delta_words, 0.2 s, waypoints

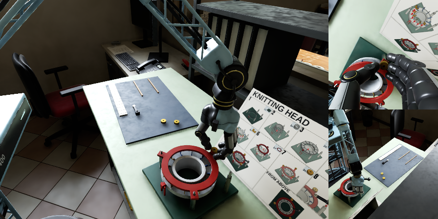R 174 510 509, 0 100 0, 88 0 -47, 20, tips 0 -21 175, 30 17 178, 0 23 179, -30 17 178. Base. Camera 632, 0 57 82, 100 0 0

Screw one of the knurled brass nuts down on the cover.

R away 1 cw 26 close 16t500503499i500499499m500493498r500499499
